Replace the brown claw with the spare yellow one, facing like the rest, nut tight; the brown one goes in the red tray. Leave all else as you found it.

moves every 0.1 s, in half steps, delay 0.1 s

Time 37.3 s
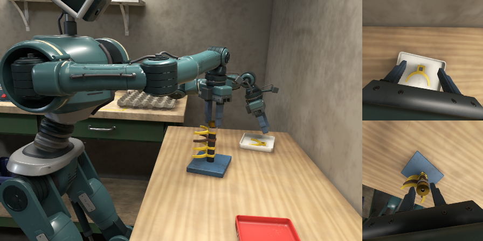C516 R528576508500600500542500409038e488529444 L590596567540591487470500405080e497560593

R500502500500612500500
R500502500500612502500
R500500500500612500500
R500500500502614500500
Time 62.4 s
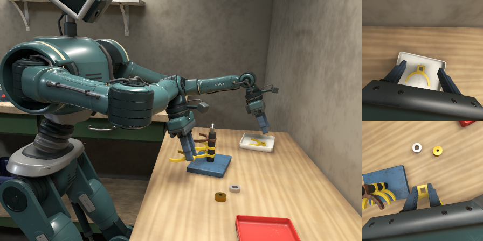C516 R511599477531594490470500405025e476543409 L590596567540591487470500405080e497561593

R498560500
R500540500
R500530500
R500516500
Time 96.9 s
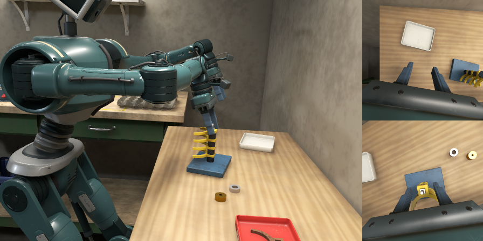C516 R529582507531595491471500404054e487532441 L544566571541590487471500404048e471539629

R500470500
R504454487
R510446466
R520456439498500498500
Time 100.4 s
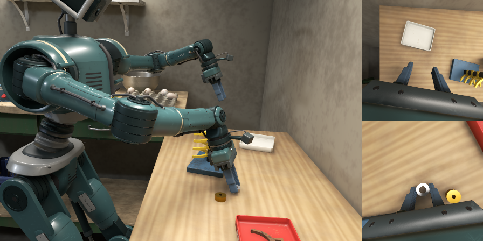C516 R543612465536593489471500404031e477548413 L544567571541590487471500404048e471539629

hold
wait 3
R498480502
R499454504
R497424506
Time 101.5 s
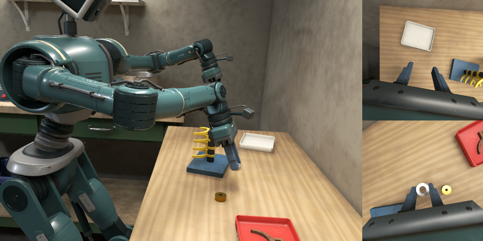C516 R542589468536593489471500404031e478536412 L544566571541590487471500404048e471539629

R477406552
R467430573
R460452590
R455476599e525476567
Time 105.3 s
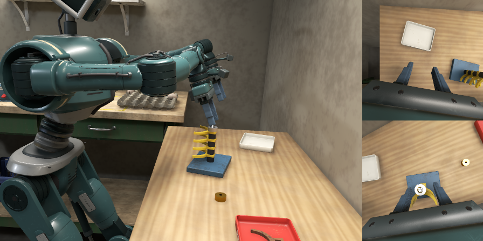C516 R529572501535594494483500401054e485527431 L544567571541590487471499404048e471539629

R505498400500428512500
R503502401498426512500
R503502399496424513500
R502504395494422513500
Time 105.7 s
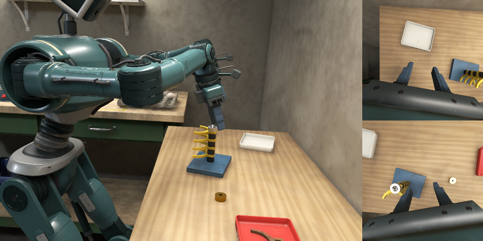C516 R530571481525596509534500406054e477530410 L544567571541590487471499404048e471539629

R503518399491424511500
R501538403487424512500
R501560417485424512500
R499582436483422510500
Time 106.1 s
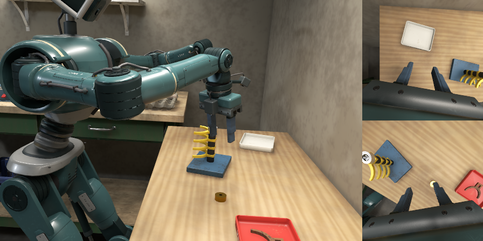C516 R530576460510599512578500437054e471534401 L544566571541590487471499404048e471539629

R499592460483424506500
R499596478482424504500
R501580490486432502500
R499560496490442499500
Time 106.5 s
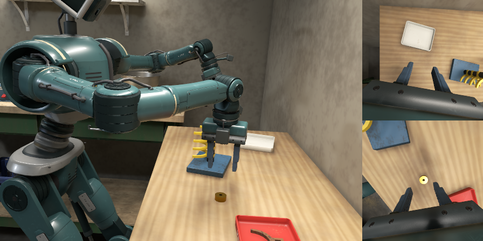C516 R530595452500600504599500487054e472541403 L544566571541590487471500404048e471539629

R500534498494460499500
R500516500496480501500
hold
hold
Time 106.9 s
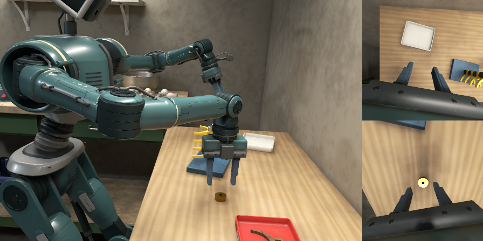C516 R530602452500600500599500511054e472542404 L544566571541590487471500404048e471539629

hold
hold
R500512500500510500493
R500526500500520500500
R500538498500528500500
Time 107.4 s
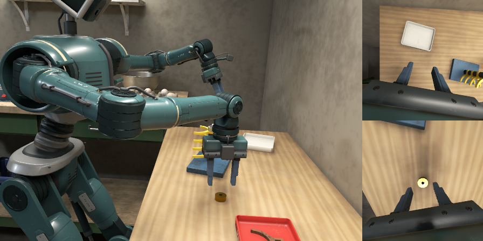C516 R530603452500600500600500506047e472544404 L544566571541590487471500404048e471539629

R502540498500530500500
R500538498500522500500
R502532500
R500518500
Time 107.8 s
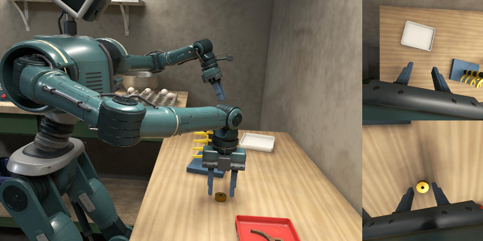C516 R530611452500600500599500489047e472547405 L544567571541590487471500404048e471539629

hold
hold
R500500500500502500460
R500500500500502500460
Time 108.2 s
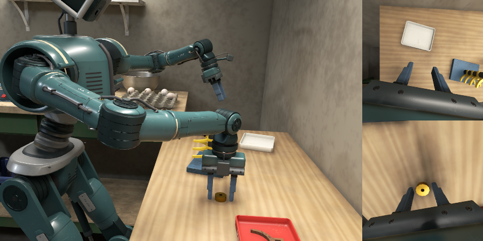C516 R530613452500600500599500488047e472548405 L544566571541590487471500404048e471539629

R500500500500500500460
R500500500500500500462
hold
hold
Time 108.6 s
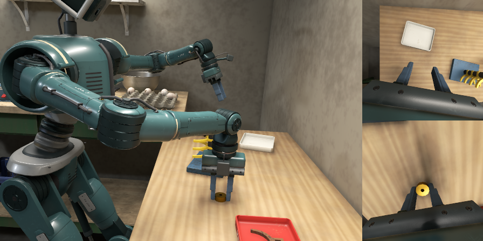C516 R530613452500600500599500488030e472548405 L544566571541590487471500404048e471539629

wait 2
R500480502500482500500
R501456506500462500500
R501426508500444500500
R499408510500432500500
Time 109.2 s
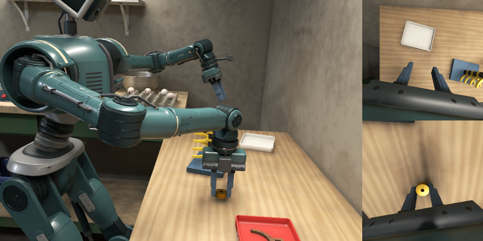C516 R530607452500600500600500506030e473544404 L544567571541590487471500404048e471539629

R500394514500426500500
R499394520500426500500
R499400534500428500500
R501406552500426500500
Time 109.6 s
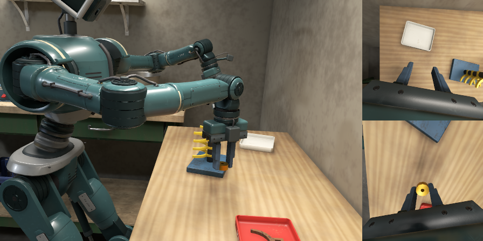C516 R530585456500600500583500555030e475534406 L544567571541590487471500404048e471539629

R502428574498426500500
R502446593500426500500
R502474603500428500500
R502488609500426500500
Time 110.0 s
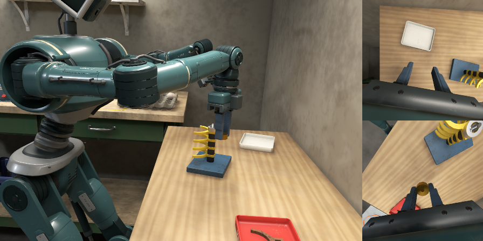C516 R531571472500600500544500590030e481528419 L544567571541590487471500404048e471539629

R503498611500426500500
R503500611500426498500
R502500605500426498500
R503500596500428498500
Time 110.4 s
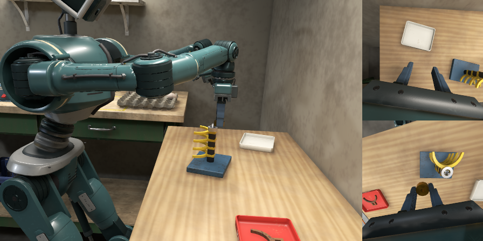C516 R531571495500600500492500600030e487527437 L544567571541590487471500404048e471539629

R502500574500438500500
R501502550500452500500
R501500524500474500500
hold
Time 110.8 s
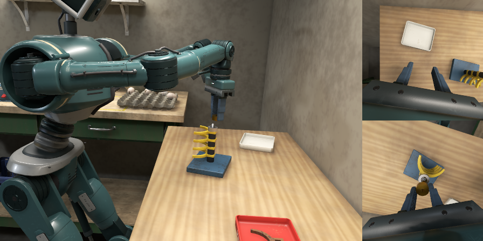C516 R531571509500600500453500588030e488526448 L544567571541590487471500404048e471539629

R500500500500498500500
R500500500
hold
hold
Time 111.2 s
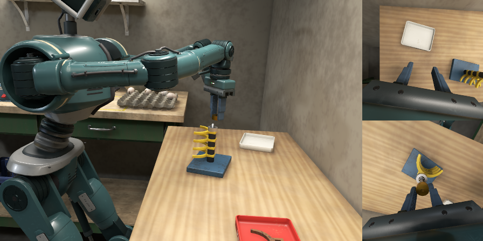C516 R531571509500600500451500587030e488526449 L544567571541590487471500404048e471539629

hold
R489502495
R479504491
R483512490
R491518495
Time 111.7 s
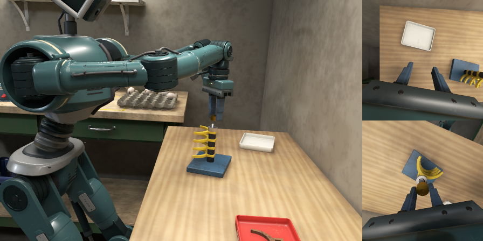C516 R528572508500600500451500587030e488527445 L544567571541590487471500404048e471539629

R498520498
R500516498
R500512498
R500512500500508500500
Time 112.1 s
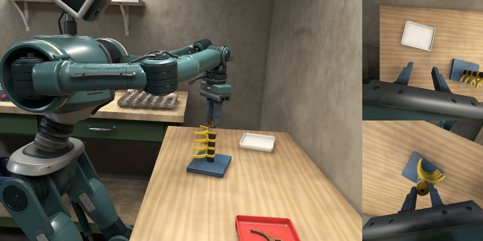C516 R528575508500600500451500587030e488529444 L544567571541590487471500404048e471539629

R500508500500544500500
R500504500500586500500
R500504500500608500500
R500504500502614500500
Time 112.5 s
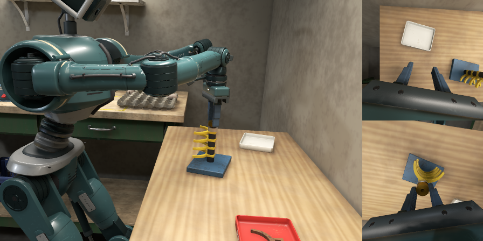C516 R528576508500600500489500599030e488529444 L544566571541590487471500404048e471539629

R498504500502614500500
R498504500502616500500
R498504500502614500500
R500504502502612500500
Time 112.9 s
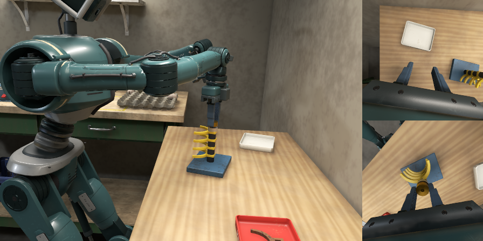C516 R528576507500600500565500576030e488529444 L544567571541590487471500404048e471539629

R500504502502614500500
R500504502502614500500
R500504502502614500500
R500504502502614500500
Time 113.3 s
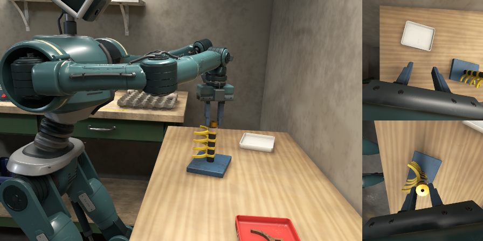C516 R528576507500600499600500506030e488528444 L544566571541590487471500404048e471539629

R500504502502614500500
R500504502502614500500
R500504502502614498500
R500504502502614498500
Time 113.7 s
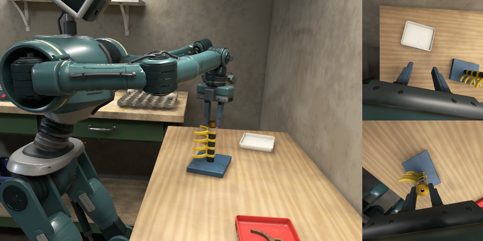C516 R528576507499600499574500432030e488528444 L544566571541590487471500404048e471539629

R502504502502614500500
R502504500502614500500
R502504500502616500500
R502504500502614500500
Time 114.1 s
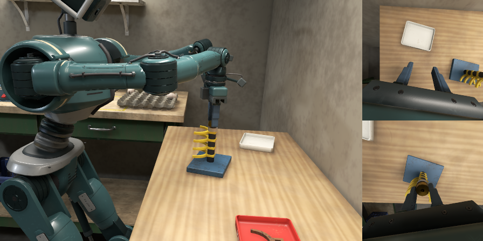C516 R528576508500600500502500400030e488528444 L544566571541590487471500404048e471539629

R502504500502614500500
R502504500502614500500
R502504500502614500500
R502504500502616500500
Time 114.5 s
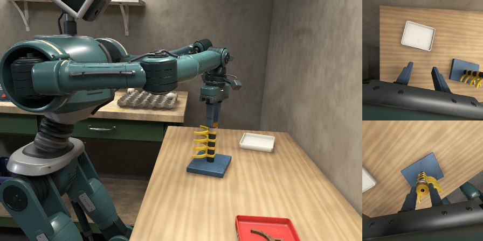C516 R528576508500600499429499430030e488527444 L544566571541590487471500404048e471539629

R500504500502614500500
R500504500502606500500
R500504498502568500500
R500504498502528500500
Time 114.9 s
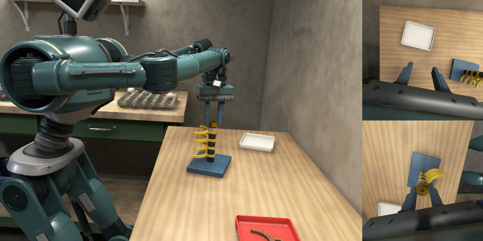C516 R528576508500600500400500498030e488527444 L544567571541590487471500404048e471539629

R500504498500506500500
hold
R500504498500500500510
R500504498500500500508
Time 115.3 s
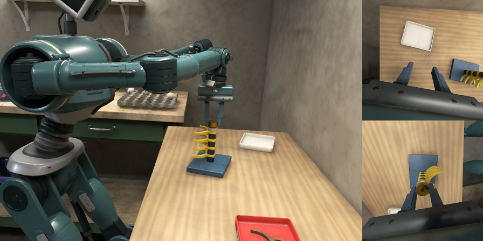C516 R528576508500600500400500503030e488527444 L544566571541590487471500404048e471539629

hold
hold
R500500502500494500500
R500500502500456498500
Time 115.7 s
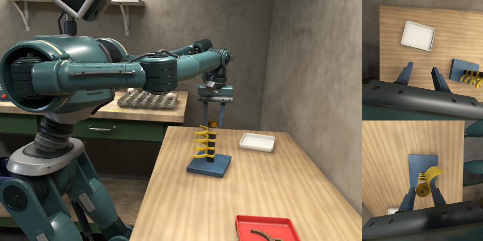C516 R528577507500600500400500503038e488527444 L544566571541590487471500404048e471539629

R500500500500414498500
R500500500500392500500
R500500500498388500500
R500500500498388500500
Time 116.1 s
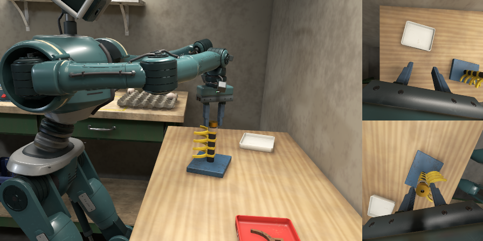C516 R528577508500600500416500446038e488528444 L544566571541590487471500404048e471539629

R500500500500388500500
R500500500500388500500
R500500500500388498500
R500498500500386498500
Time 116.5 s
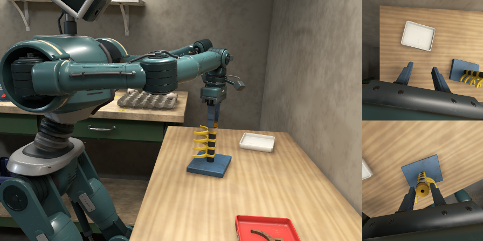C516 R528577507500600500481500402038e488528444 L544566571541590487471500404048e471539629

R500498500500388500500
R500500500498388500500
R500500500498390500500
R500500500500388500500
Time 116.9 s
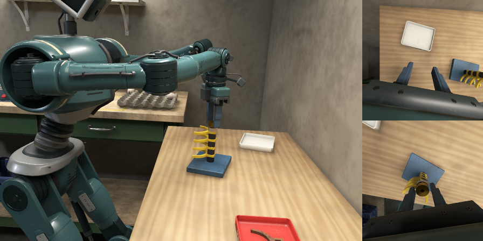C516 R528577508500600500557500418038e488528444 L544566571541590487471500404048e471539629

R500500500500388500500
R500500500500388500500
R500500500500388500500
R500500500500388500500
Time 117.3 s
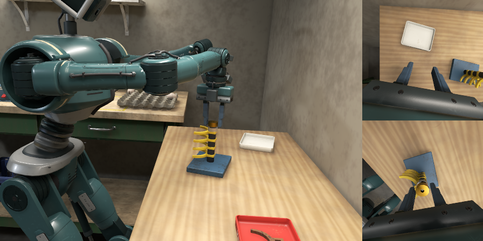C516 R528576508500600500599500484038e488528444 L544566571541590487471500404048e471539629

R500500500500388498500
R500500500500388498500
R500500500498388500500
R500500500498388500500
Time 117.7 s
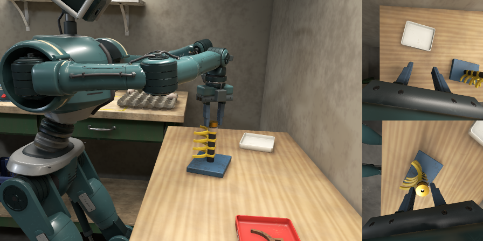C516 R528577508500600500579500561038e488528444 L544566571541590487471500404048e471539629

R500498500500388500500
R500498500500388500500
R500500500498388500500
R500500500498388498500
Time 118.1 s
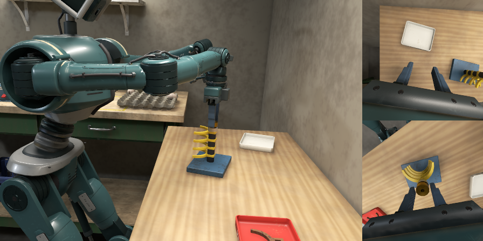C516 R528576508500600500512500599038e488528444 L544566571541590487471500404048e471539629

R500500500500396500500
R500500500500432500500
R500500500500472500500
hold
